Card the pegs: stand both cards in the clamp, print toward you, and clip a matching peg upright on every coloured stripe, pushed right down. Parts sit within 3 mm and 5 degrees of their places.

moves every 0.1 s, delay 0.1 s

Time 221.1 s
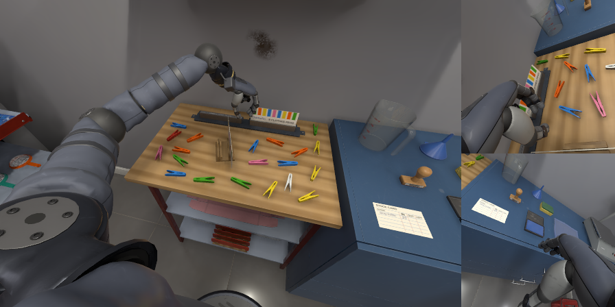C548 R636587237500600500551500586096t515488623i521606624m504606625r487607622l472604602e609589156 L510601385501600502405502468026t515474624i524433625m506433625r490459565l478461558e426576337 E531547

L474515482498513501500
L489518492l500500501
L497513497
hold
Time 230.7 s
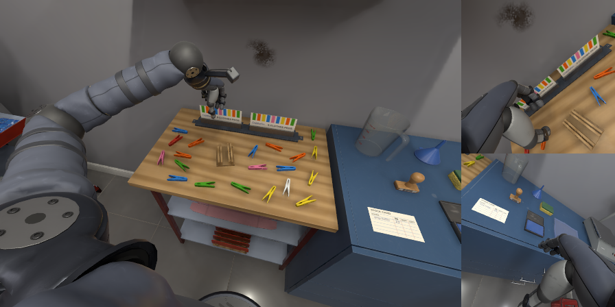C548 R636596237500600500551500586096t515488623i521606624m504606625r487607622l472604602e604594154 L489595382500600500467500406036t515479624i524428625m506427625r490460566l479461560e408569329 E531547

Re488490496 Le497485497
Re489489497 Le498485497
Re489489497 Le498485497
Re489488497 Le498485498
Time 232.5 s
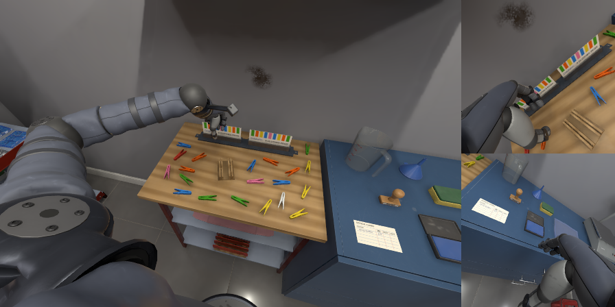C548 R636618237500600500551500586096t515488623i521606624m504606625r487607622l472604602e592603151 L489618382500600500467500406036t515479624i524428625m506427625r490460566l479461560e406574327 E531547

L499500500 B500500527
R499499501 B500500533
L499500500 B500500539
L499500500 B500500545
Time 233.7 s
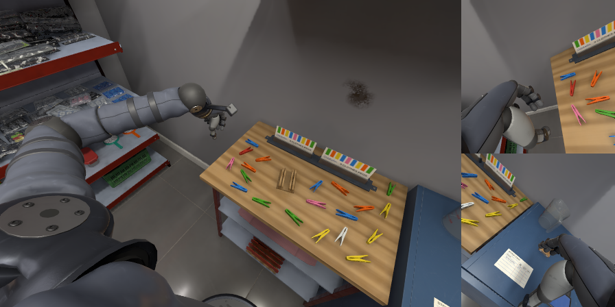C548 R636618237500600500550500586096t515488623i521606624m504606625r487607622l472604602e592603151 L489617382500600500467500406036t515479624i524428625m506427625r490460566l479461560e406574326 E531547

L499500500 B500500580
B500500582
B500500584
B500500584
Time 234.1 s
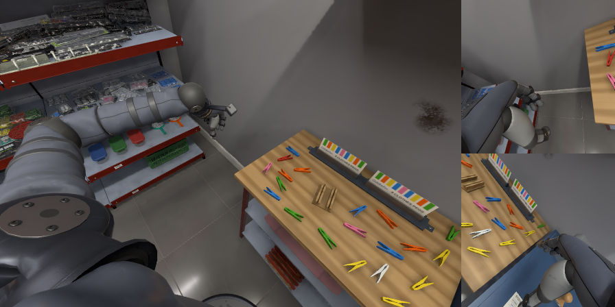C548 R636618237500600500551500586096t515488623i521606624m504606625r487607622l472604602e592602151 L489617382500600500467500406036t515479624i524428625m506427625r490460566l479461560e406574326 E531547

B500500584
R500500500 B500500583
B500500582
B500500580
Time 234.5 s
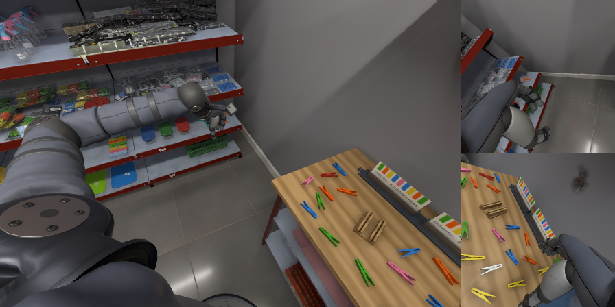C548 R636618237500600500551500586096t515488623i521606624m504606625r487607622l472604602e593602151 L489617382500600500467500406036t515479624i524428625m506427625r490460566l479461560e406574326 E531547

B500500577
B500500574
B500500571
B500500567
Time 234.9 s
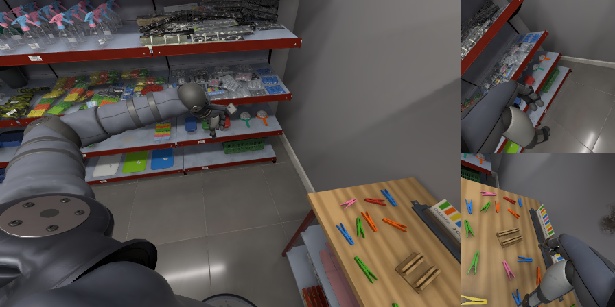C548 R636618237500600500551500586096t515488623i521606624m504606625r487607622l472604602e593602151 L489617382500600500467500406036t515479624i524428625m506427625r490460566l479461560e406574326 E531547

R500500499 B500500563
L501500499 B500500558
B500500553
B500500547
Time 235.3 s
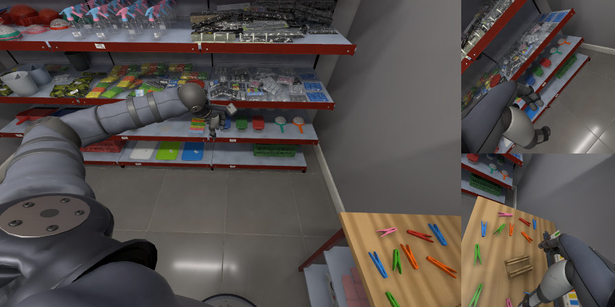C548 R636618237500600500551500586096t515488623i521606624m504606625r487607622l472604602e593602151 L489617382500600500467500406036t515479624i524428625m506427625r490460566l479461560e406574326 E531547

B500500541
R500500499 B500500535
L501499500 B500500529
B500500522
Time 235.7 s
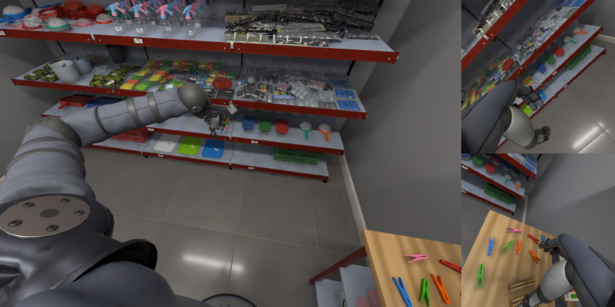C548 R636618237500600500551500586096t515488623i521606624m504606625r487607622l472604602e592603151 L489618381500600500467500406036t515479624i524428625m506427625r490460566l479461560e406574326 E531547

L501500500 B500500515
R500500499500501500500 L501500500 B500500509
L501500500 B501500503
B507500500
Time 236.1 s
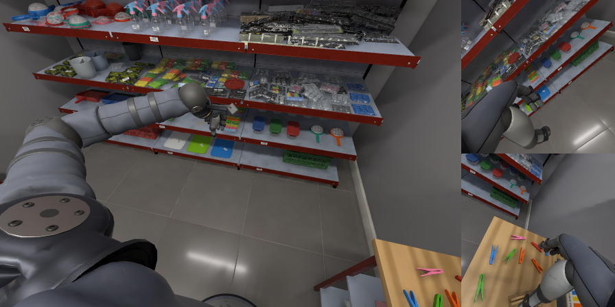C548 R636618237500600500551500586096t515488623i521606624m504606625r487607622l472604602e592603151 L489617382500600500467500406036t515479624i524428625m506427625r490460566l479461560e406574326 E531547

B515500499
R502501502 B524500500
B533500500
B541500500
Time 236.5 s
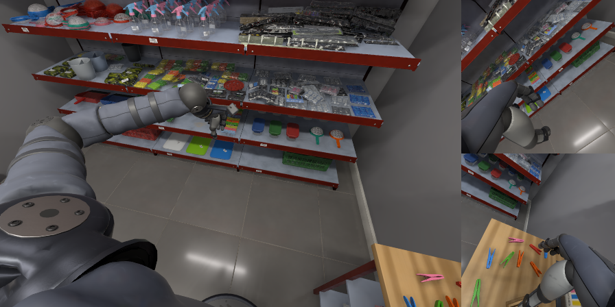C548 R636618237500600500551500586096t515488623i521606624m504606625r487607622l472604602e593603152 L490617382501600501467501406036t515479624i524428625m506427625r490460566l479461560e407575328 E531547

B548500500
B554500500
B559500500
B563500500
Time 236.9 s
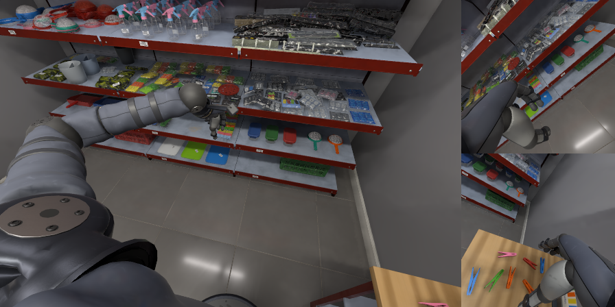C548 R636618237500600500551500586096t515488623i521606624m504606625r487607622l472604602e592603151 L489617382500600500467500406036t515479624i524428625m506427625r490460566l479461560e407574327 E531547

B566500500
B568500500
R500500500 B569500500
B569500500
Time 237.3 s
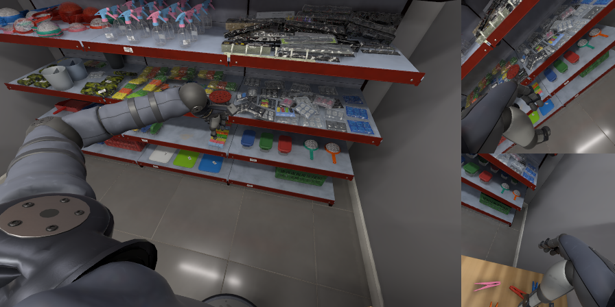C548 R636618237500600500551500586096t515488623i521606624m504606625r487607622l472604602e592603151 L489617382500600500467500406036t515479624i524428625m506427625r490460566l479461560e406574327 E531547

B567500500
B564500501
B560500501
B555500500
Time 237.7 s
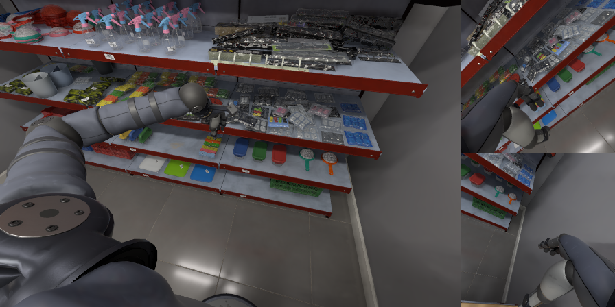C548 R636618237500600500551500586096t515488623i521606624m504606625r487607622l472604602e592603150 L489618382500600500467500406036t515479624i524428625m506427625r490460566l479461560e406574326 E531547

B549500500
B542500500
B535500500
B527500500
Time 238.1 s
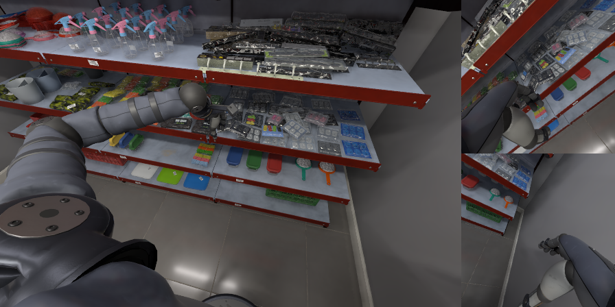C548 R636618236500600500551500586096t515488623i521606624m504606625r487607622l472604602e592603150 L489618381500600500467500406036t515479624i524428625m506427625r490460566l479461560e406574326 E531547

B518500500
B508500500
B502500497
B500500489
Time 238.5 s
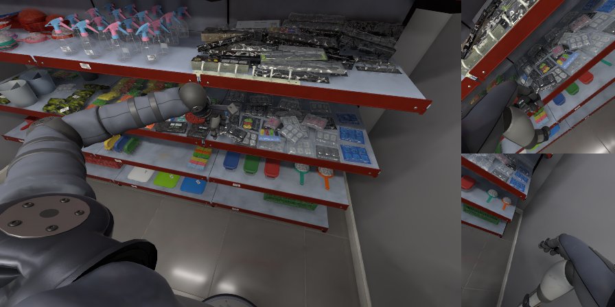C548 R636618236500600500551500586096t515488623i521606624m504606625r487607622l472604602e592603150 L489618381500600500467500406036t515479624i524428625m506427625r490460566l479461560e406574326 E531547

B500500478
R501501500 L502500501 B500500467
L503501501 B500500457
R501500499 B500500449
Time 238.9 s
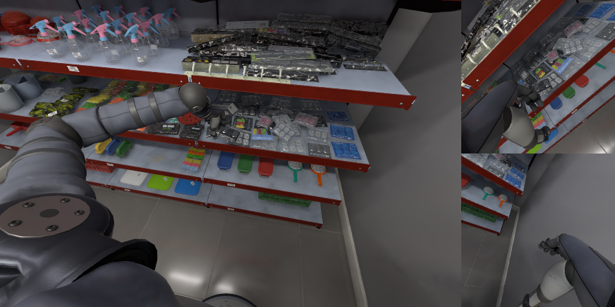C548 R636618237500600500551500586096t515488623i521606624m504606625r487607622l472604602e592603151 L490617382501600500467500406036t515479624i524428625m506427625r490460566l479461560e407574327 E531547

B500500441
L500499499500501500500 B500500435
R500500499 B500500429
L501500500 B500500425
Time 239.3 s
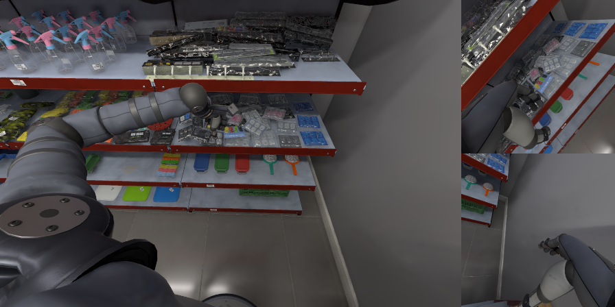C548 R636618236500600500551500586096t515488623i521606624m504606625r487607622l472604602e592603151 L490618382500600500466500406036t515479624i524428625m506427625r490460566l479461560e407575327 E531547

B500500422
R500500499 B500500422
B500500423
B500500424
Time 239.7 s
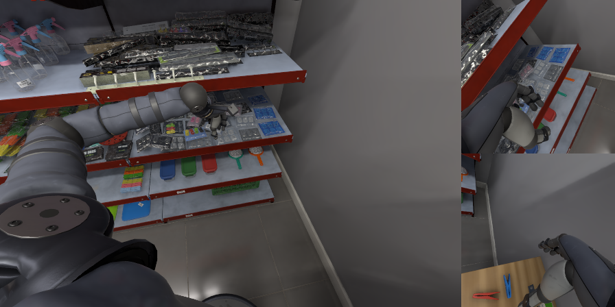C548 R636618236500600500551500586096t515488623i521606624m504606625r487607622l472604602e592603150 L490618382500600500466500406036t515479624i524428625m506427625r490460566l479461560e407575327 E531547

B500500428
B500500433
B500500440
B500500447
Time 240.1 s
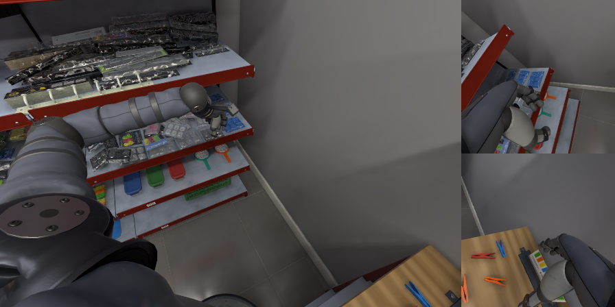C548 R636618236500600500551500586096t515488623i521606624m504606625r487607622l472604602e591603150 L490618382500600500466500406036t515479624i524428625m506427625r490460566l479461560e407575327 E531547

R500500501 B500500456
B500500465
L498500500 B500500475
R499499501 B500500486
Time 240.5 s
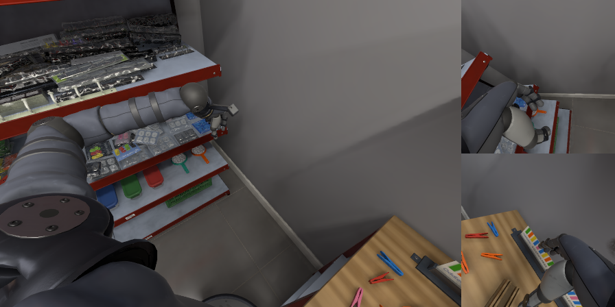C548 R636618236500600500551500586096t515488623i521606624m504606625r487607622l472604602e592603151 L490617382500600500466500406036t515479624i524428625m506427625r490460566l479461560e407575327 E531547

L498500500500499500500
R499500501
L499500501500500500500
hold
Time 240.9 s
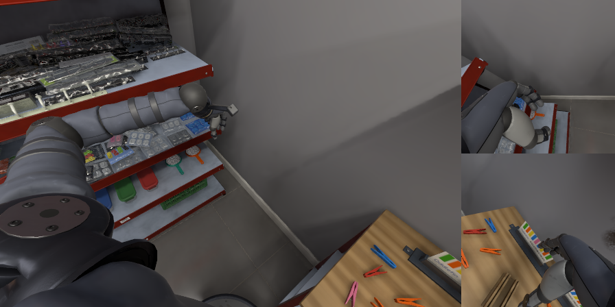C548 R636618237500600500551500586096t515488623i521606624m504606625r487607622l472604602e592603151 L489617382500600500467500406036t515479624i524428625m506427625r490460566l479461560e406574327 E531547

hold
hold
E496500
E480501
E454502
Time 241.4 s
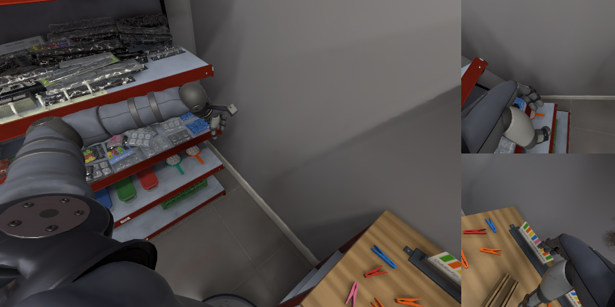C548 R636618237500600500551500586096t515488623i521606624m504606625r487607622l472604602e592603151 L489617382500600500467500406036t515479624i524428625m506427625r490460566l479461560e406574326 E530547

E423504
E394505
E369507
E352507
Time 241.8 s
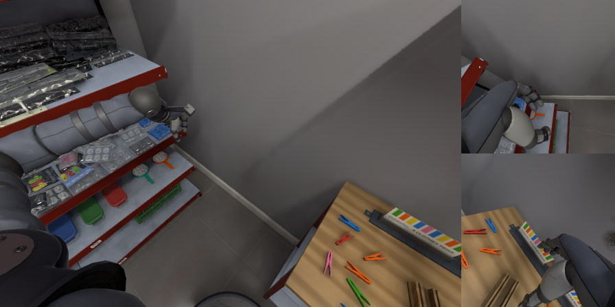C549 R628617274500600500525500597096t515488623i521606624m504606625r487607622l472604602e610602180 L447617373500600500494500400036t515479624i524428625m506427625r490460566l479461560e383574297 E514548

E342508
E341508
E350507
E366507
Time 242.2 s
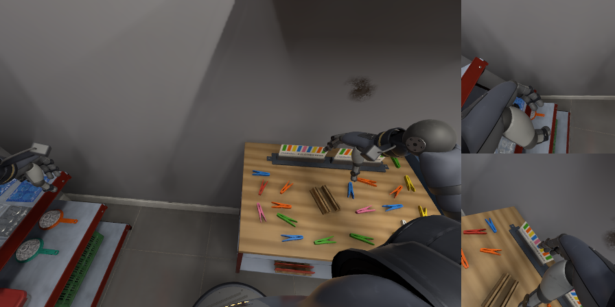C551 R574617344500600500460500592096t515488623i521606624m504606625r487607622l472604602e618602258 L370617309500600500557500418036t515479624i524428625m506427625r490460566l479461560e367574210 E476550

E390505
E420504
E453502
hold
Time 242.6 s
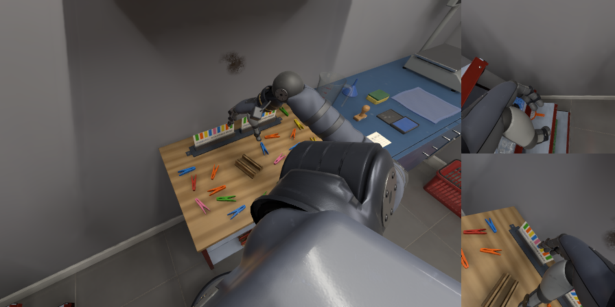C552 R507616365500600500420500560096t515488623i521606624m504606625r487607622l472604602e588601313 L348616234500600500590500457036t515479624i524428625m506427625r490460566l479461560e395573146 E446552

hold
hold
hold
hold
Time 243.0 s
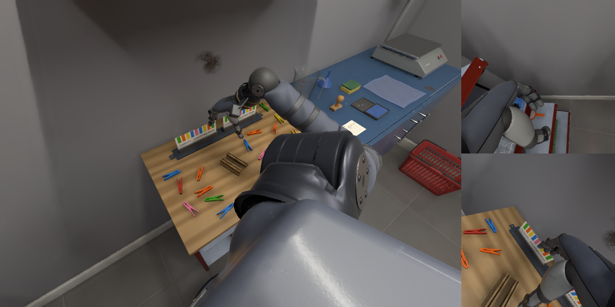C552 R497616365500600500415500553096t515488623i521606624m504606625r487607622l472604602e582601320 L348616222500600500593500464036t515479624i524428625m506427625r490460566l479461560e401573138 E442552

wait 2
Rr500499500
Ri501500500m501500500r500480501l501492504
Ri502500500r501448487l503463506
Ri502500500m502500500r502437457l507439486
Rr502458447l506446460
Rr502486461l505473456
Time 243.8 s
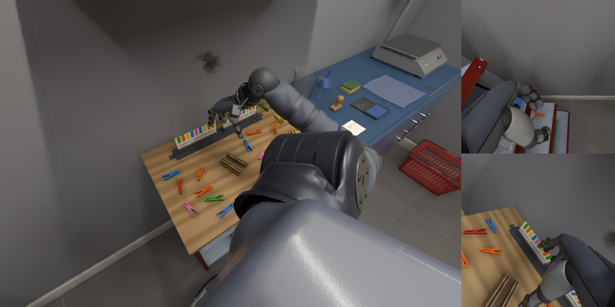C552 R497616365500600500415500553096t515488623i523605624m505606625r488554607l474565607e582601320 L348616222500600500593500464036t515479624i524428625m506427625r490460566l479461560e401573138 E442552

Rr501499487l501496474
Rr500500498l500500491
R502501500t500504501i501493501m500496500r500500497l500501494
R512509501499503502500t500512501i501485501m500488500
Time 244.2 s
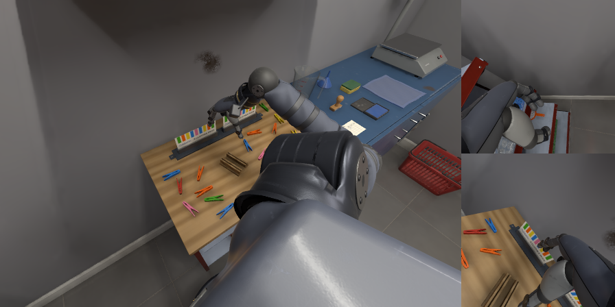C552 R497616365500600500415500553096t515488623i523606624m506606625r490540570l479539564e582601320 L348616222500600500593500464036t515479624i524428625m506427625r490460566l479461560e401573138 E442552

R524520501498508505500i500486501m500488500
R538531503498516507500t500513500i500489500m500488500
R549539503498522507500t500512500i500489500m500488500
R555541496498525505500t500513500i500489500m500488500
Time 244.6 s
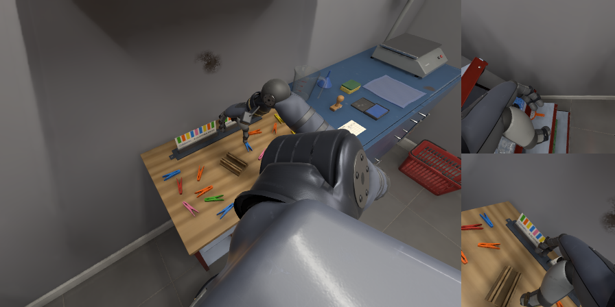C552 R506624366493600498423496564076t515501624i524590626m506593625r490540566l479539559e584608304 L348616222500600500593500464036t515479624i524428625m506427625r490460566l479461560e402573138 E442552

R557540487498525501500t500513500i500489500m500488500
R557537478498522498500t500512500i500494500m500488500
R555534472498519496500i500495500m500495500
R546534474498514496500t500502500i500496500m500495500
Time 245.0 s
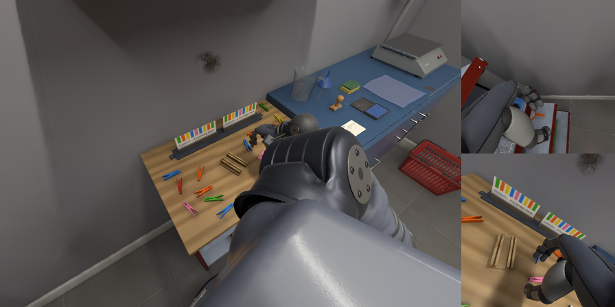C552 R531642361489599498451496587046t515516624i524577626m506578625r490540566l479539559e585612273 L348616222500600500593500464036t515479624i524428625m506427625r490460566l479461560e401573138 E442552

R535535480499509496500t500498500i500499500m500499500
R520531489t500503499i500497499m500496499r500500499
R508524497t500502500i500499500m500499500
R502513501t500503500i500497500m500498500
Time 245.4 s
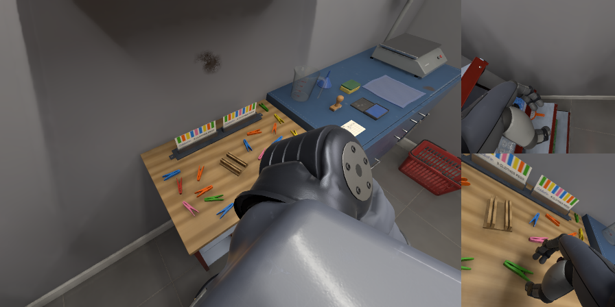C552 R547656352493600498465500594040t515519624i524574625m506574625r490540566l479539559e581610255 L348616222500600500593500464036t515479624i524428625m506427625r490460566l479461560e401573139 E442552

Rt500500501i500501500m500500501
Ri500501500
Ri500501500r500500501
R499501500t500505500i500496500m500495500
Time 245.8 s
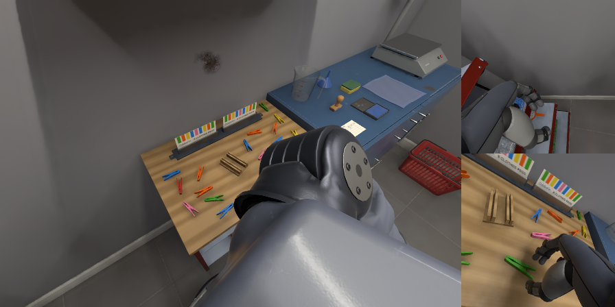C552 R547660352494600498464500593037t515521625i524573625m506573626r490540566l479539559e581610255 L348616222500600500593500464036t515479624i524428625m506427625r490460566l479461560e401573138 E442552

R499506500t500506499i500495500m500494499
R499511500t500506499i500495500m500494499
R499511500500501500500t500505500i500495500m500494500
R499508500i500495500
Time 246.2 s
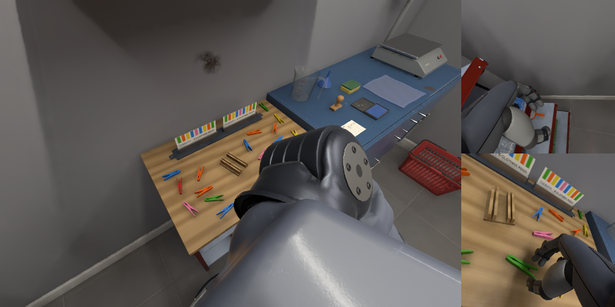C552 R547662352494600498464500593027t515526624i524568625m506567625r490540566l479539559e580611255 L348616222500600500593500464036t515479624i524428625m506427625r490460566l479461560e401573138 E442552

R500504500t500503500i500495500m500495500
Rt500504500i500495500m500495500
R500500500t500504500i500495500m500495500
Rt499500500i500495500m500499500
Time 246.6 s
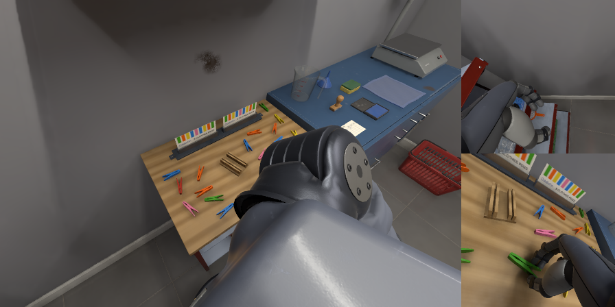C552 R547665352494600498465500594017t516530624i524562625m506562626r490540566l479539559e579612254 L348616222500600500593500464036t515479624i524428625m506427625r490460566l479461560e401573138 E442552

Rt500502499i500499499m500498499
Rt501513496i499495498m500494497r500500498l500500499
Rt502525491i498491496m500489495r500500497l500500497
R500498501t503531488i497487495m499486493l501500497
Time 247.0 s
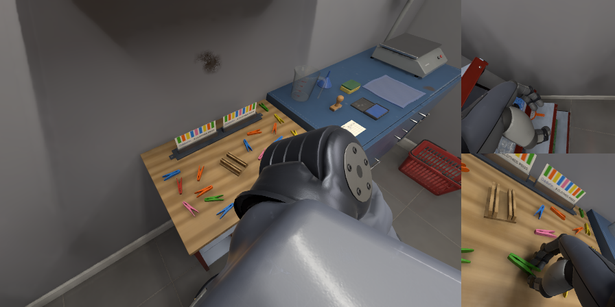C552 R547665352494600498465500594015t515530624i524560625m506560625r490540566l479539559e579612254 L348616222500600500593500464036t515479624i524428625m506427625r490460566l479461560e401573138 E442552

R499486504t503529488m499485493r500500497
R497473509t503526489i498486494r500500497l501501498
R492464523501499497500t503524490i498485494r500500497l500500498
R487461539503498493500t503523490r500500497l500500498
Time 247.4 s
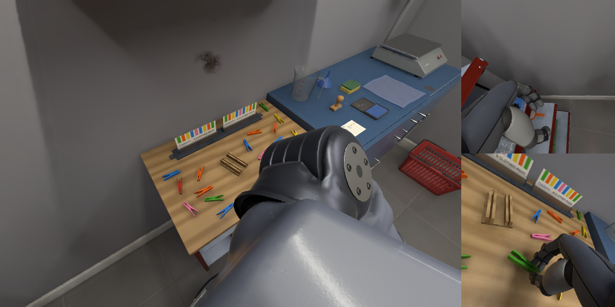C552 R546659354494600498465500594008t515536623i523560625m506558624r490540562l479540556e581611257 L348616222500600500593500464036t515479624i524428625m506427625r490460566l479461560e401573138 E442552

R486466549507497483500t503520492i498487496m499490495r500500497l500500498
R489473552512496473500t502516494i499490497m500492496l500501498
R490476551515495468500t502517494r500501498l500501498
R490478549517495466500t502521492i498488495m500490495r500501498l500501498
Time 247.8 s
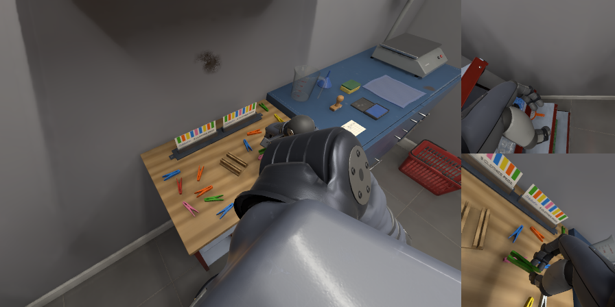C552 R542644374518598509461499592009t515535623i523559625m506558625r490540559l479540553e583614281 L348616222500600500593500464036t515479624i524428625m506427625r490460566l479461560e401573138 E442552

R487481547519495466500t503525490i498487495m499488494
R484483546519495466500t503526489i498487495m498487494r499501499l500501499
R478484544520496466500
R472484543520496467500i497487495r499502499
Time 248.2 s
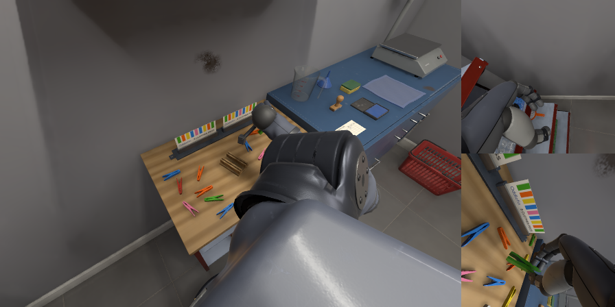C552 R538634396561571534453498588009t515535624i524559625m507558625r490541557l478541551e579613306 L348616222500600500593500464036t515479624i524428625m506427625r490460566l479461560e401573138 E442552

R466484541520495469500
R463484540520495471500
R468488540515497479500
R476494540509498487500
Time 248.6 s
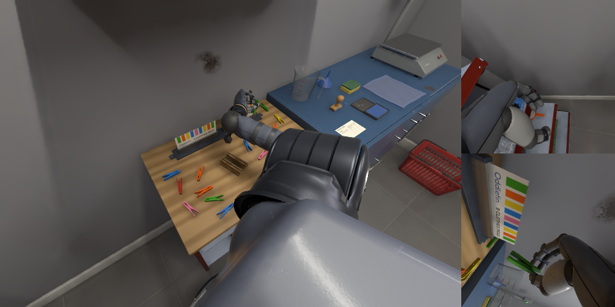C552 R525625415582522553447495584008t515535623i523559625m505557625r490542556l478542551e565611326 L348616222500600500593500464036t515479624i524428625m506427625r490460566l479461560e401573138 E442552

R489502532504498494500
R499507521
R502507509
R501503502t503521491i498488495m500490495
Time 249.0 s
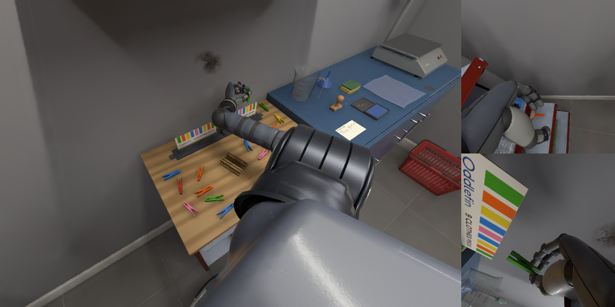C552 R519624430583507555445495583008t515535623i523559625m505557625r490542556l478542551e555611333 L348616222500600500593500464036t515479624i524428625m506427625r490460566l479461560e402573138 E442552

Rt503516494i499490496m500493496r500501499
R500501499500500500500
hold
Ri498491497
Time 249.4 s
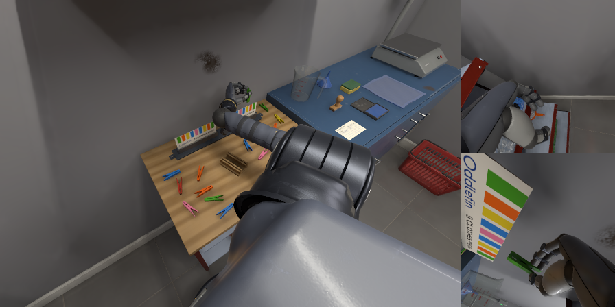C552 R519624430583507556444495583010t515534624i524559625m505558625r490543556l478542551e555611334 L348616222500600500593500464036t515479624i524428625m506427625r490460566l479461560e401573138 E442552

hold
Rt503523491i498488495m500489495
R503500502499500499500t503526489i498486494m500488494
R505501503498500498500t503527489i497486494m500487494
